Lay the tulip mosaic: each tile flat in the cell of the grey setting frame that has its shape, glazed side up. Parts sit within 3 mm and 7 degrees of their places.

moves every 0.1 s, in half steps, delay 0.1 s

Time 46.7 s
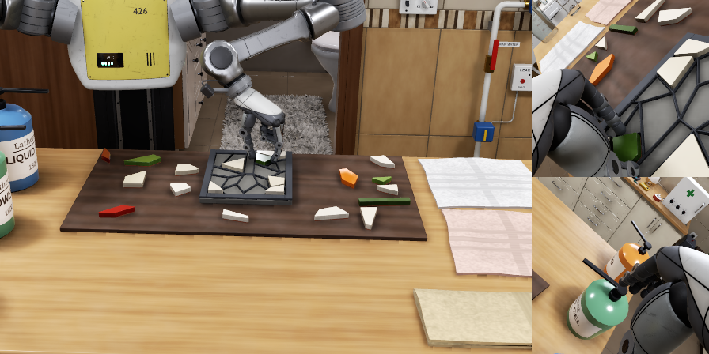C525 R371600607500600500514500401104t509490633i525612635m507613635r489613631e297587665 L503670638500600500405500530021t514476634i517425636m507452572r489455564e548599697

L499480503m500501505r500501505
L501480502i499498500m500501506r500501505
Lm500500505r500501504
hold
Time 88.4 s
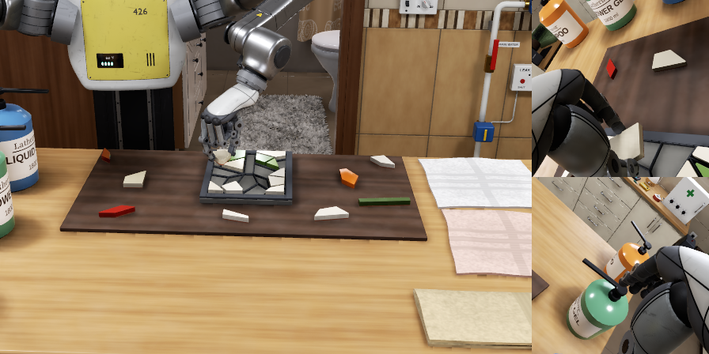C525 R371600607500600500514500401104t509490633i525612635m507613635r489613631e297588665 L482659616501600500584500554018t515473634i517426635m507452568r489453560e542576700

L544504468503582501500t500488497
L545506465503586501500t500488497
L547510464502586499500t500488497
L549514465501584497500t500488498e400554401
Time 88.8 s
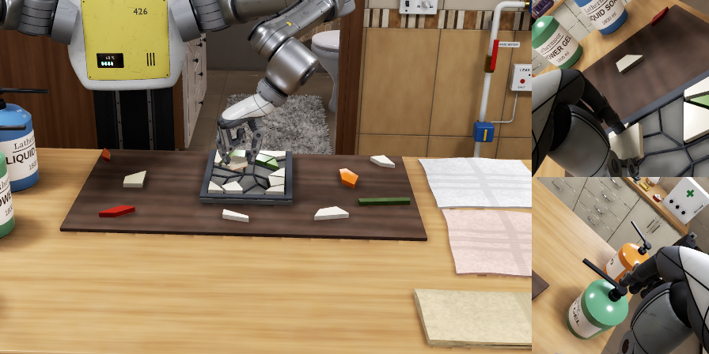C525 R371600607500600500514500401104t509490633i525612635m507613635r489613631e297588665 L492659608499600499600501498018t515473634i517426635m507452568r489453560e538593687

L539520475503568496500t500488498
L522526486503546496500t500488497
L512522496502524495500t500488497
L506510503502508495500t500488497
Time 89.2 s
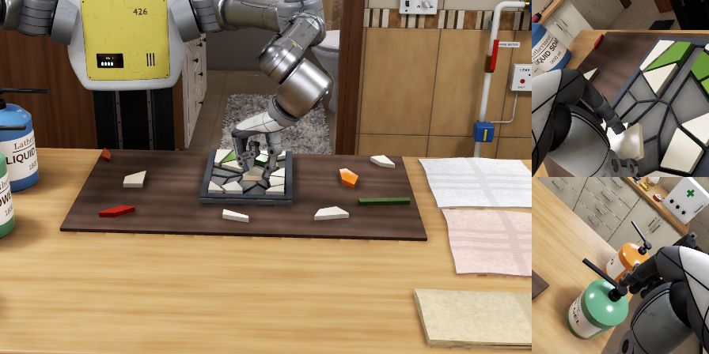C525 R371600607500600500514500401104t509490633i525612635m507613635r489613631e297587665 L500663602498600499587502450018t515473634i517426635m507452568r489453560e522603672

Lt500488497
L502498504t500488497
Lt500488497
Lt500488497
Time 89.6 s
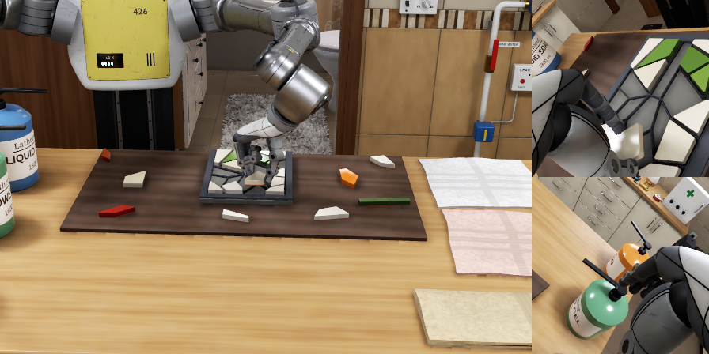C525 R371600607500600500514500401104t509490633i525612635m507613635r489613631e297587665 L501665602500600500585500447018t515473634i517426635m507452568r489453560e520604670

L498506505493500490500t500488498
L494514510485498481500t500488498
L494514510486498482500t500488497
L497510506492500493500t500489498i501510498
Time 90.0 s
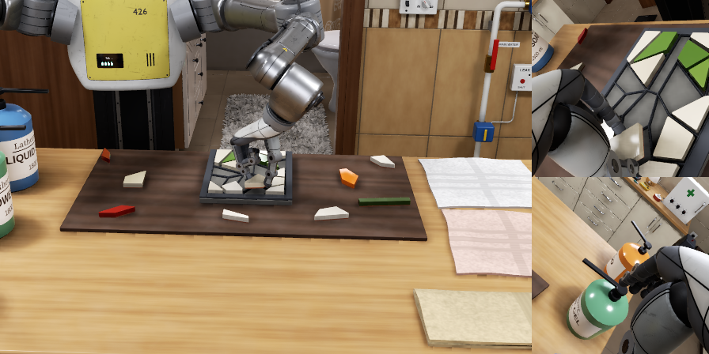C525 R371600607500600500514500401104t509490633i525612635m507613635r489613631e297588665 L500667602507600495585491448018t515473634i517426635m507452568r489453560e524602673

L499506503t500495499i501504499
L501504502t500501500i501500500
Li500499500
Lt500501500
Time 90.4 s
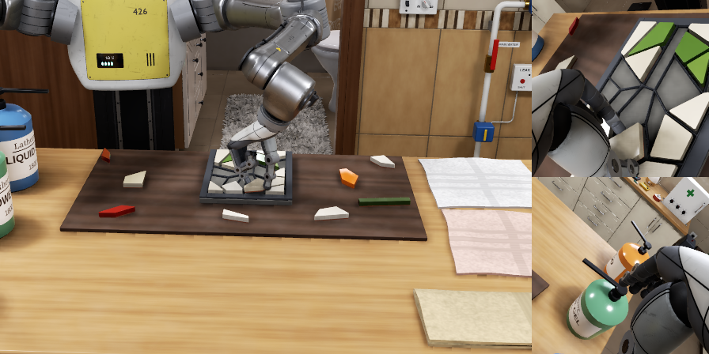C525 R371600607500600500514500401104t509490633i525612635m507613635r489613631e297588665 L500669602511599492585487448019t515474634i517425635m507452568r489453560e526601674

Lt500501500i500499500
L499494503t500502500i500498500
L499488503t500503500i500497500
L499480503m500501505r500502504
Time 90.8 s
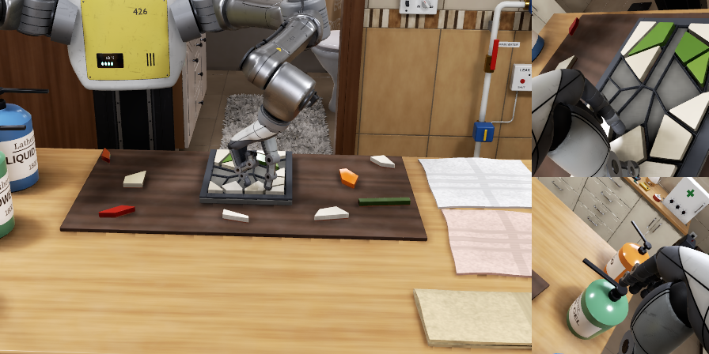C525 R371600607500600500514500401104t509490633i525612635m507613635r489613631e297588665 L500668602510599492585487448022t514476634i517423636m507452568r489453560e526601674

L500484504m500502508r500503507
L502492504m500502508r500503507
Li499500500m500500506r500501506e488500490
L499498503m500499504r500500504
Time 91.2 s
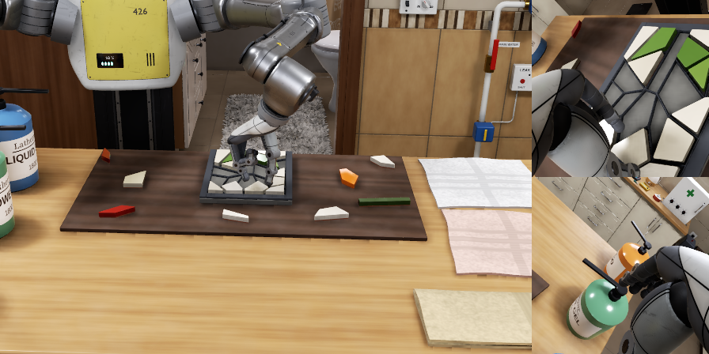C525 R371600607500600500514500401104t509490633i525612635m507613635r489613631e297588665 L500666602510599492585487448024t514478634i517421636m507454576r489457568e525600675

Lm500500502
Lm500500502
L488490507501496502500
L469480510501492502500
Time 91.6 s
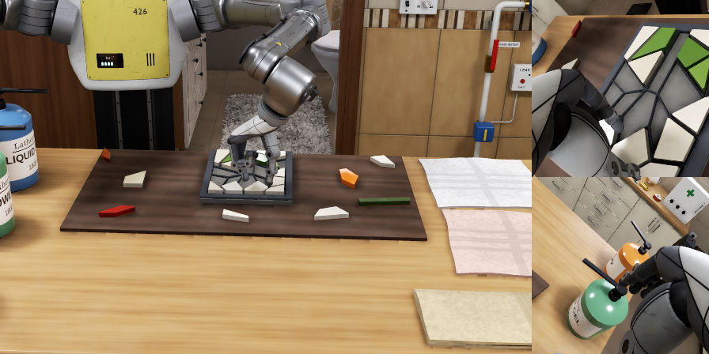C525 R371600607500600500514500401104t509490633i525612635m507613635r489613631e297588665 L500666602510599492585487449024t514478634i516421636m507454580r489456571e526599675

L433478519502484504500t499504500i500496500
L397484527503474505500e501478506
L377488533504468507500e497474504
L372492536504466507500e494478501
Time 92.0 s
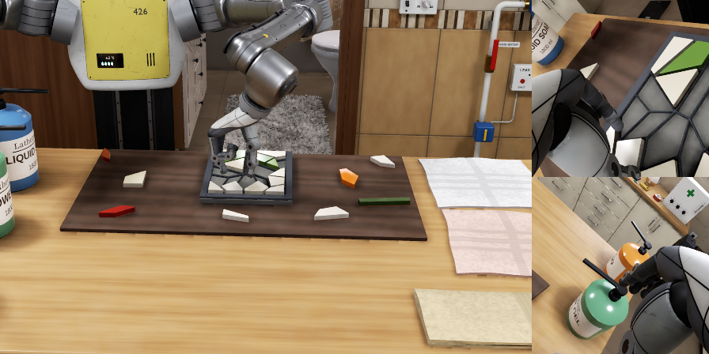C525 R371600607500600500514500401104t509490633i525612635m507613635r489613631e297587665 L483662606509599495592490461030t513481634i516417636m507453580r489456571e527594677

L372496536502466508500e489482497
L372500536503466510500e486486494
L369502535501466511500e477482490
L372508536500468509500e467478485
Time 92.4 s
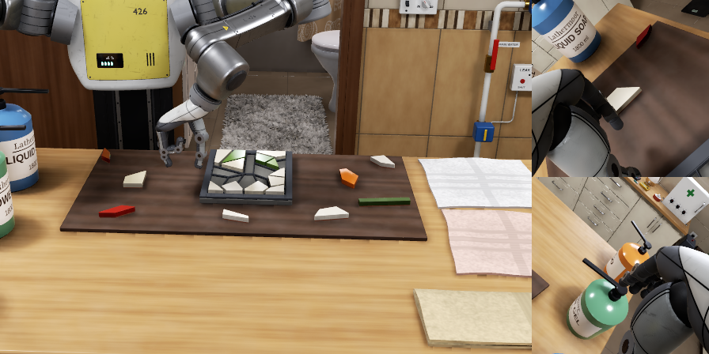C525 R371600607500600500514500401104t509490633i525612635m507613635r489613631e297587665 L458662612506600499598494483030t513482634i516417636m507453580r489456571e525590676

L398516529500474509500e467484484
L432524522499482507500
L468520512498490505500
L489508506
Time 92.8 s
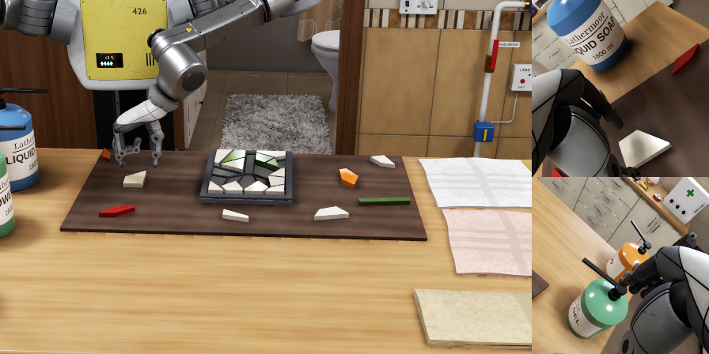C525 R371600607500600500514500401104t509490633i525612635m507613635r489613631e297587665 L436666618501600501600499502030t513482634i516417636m507453580r489456571e518585674

hold
hold
L499518503500496500500
L499534503500492500500
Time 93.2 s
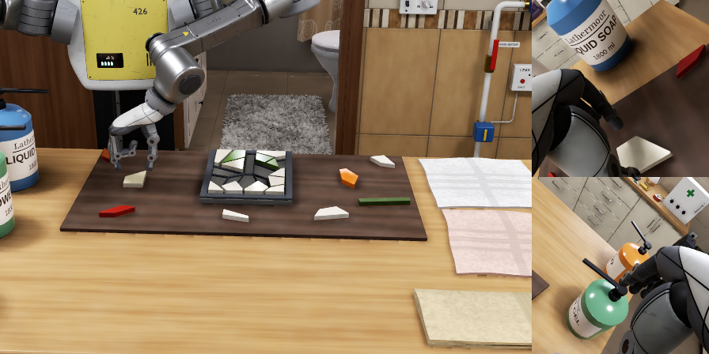C525 R371600607500600500514500401104t509490633i525612635m507613635r489613631e297587665 L435667618500600500600500503030t513482634i516417636m507453580r489456571e518585674

L500534504
L501524502t501497500i500502500
L501512502t501494500i500505500
Lt501494500i500506500
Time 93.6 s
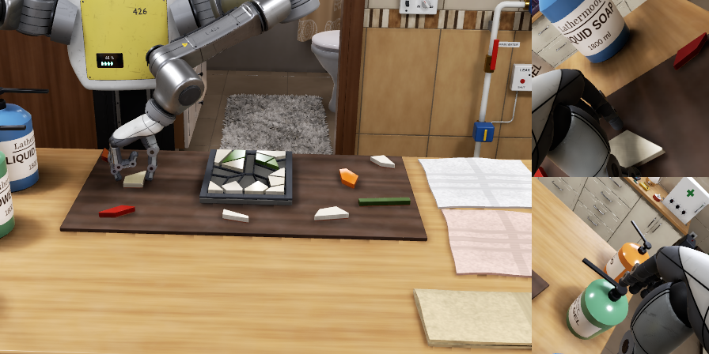C525 R371600607500600500514500401104t509490633i525612635m507613635r489613631e297588665 L434674618500600501600500507030t513481634i516417636m507453580r489456571e517588672

L502498504t500499500i500506500
Lt500499500i500502500
Lt500494499i500506499m500500498r500500499
Lt501489498i501509498m500500496r500500497
